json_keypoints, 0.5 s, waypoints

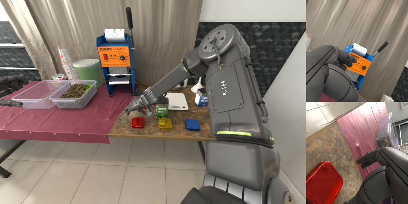R 559 -331 80, 29 -29 -91, 70 71 0, 81, tips 13 -11 103, 20 89 104, 5 90 105, -9 33 56, -18 32 50. L 588 24 350, -21 -97 -16, -88 25 -39, 81, tips 13 10 103, 18 -89 104, 3 -89 105, -11 -90 102, -24 -88 86. Camera 120 -60 513, 61 -55 -57, -67 -74 0
{"right": {"points": [524.2, -296.9, 189.8, 523.4, -367.1, 80.2, 594.1, -295.6, 80.1], "thumb": [12.6, -10.6, 103.2], "index": [19.9, 88.9, 104.3], "middle": [5.3, 89.6, 105.3], "ring": [-8.5, 33.2, 55.8], "little": [-18.0, 32.5, 50.5]}, "left": {"points": [612.7, 140.1, 368.7, 543.4, 37.0, 330.2, 632.4, 11.5, 369.7], "thumb": [12.6, 10.3, 103.3], "index": [17.8, -89.0, 104.3], "middle": [3.4, -89.5, 105.3], "ring": [-10.6, -90.1, 102.1], "little": [-23.6, -87.9, 85.7]}}

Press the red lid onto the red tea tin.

{"right": {"points": [521.5, -300.3, 122.5, 520.7, -370.4, 12.9, 591.5, -299.0, 12.8], "thumb": [12.5, -10.3, 103.3], "middle": [4.8, 89.6, 105.3], "ring": [-8.6, 33.3, 55.8], "little": [-17.7, 32.3, 50.5]}, "left": {"points": [612.6, 140.0, 368.7, 543.4, 36.8, 330.2, 632.3, 11.4, 369.7]}}
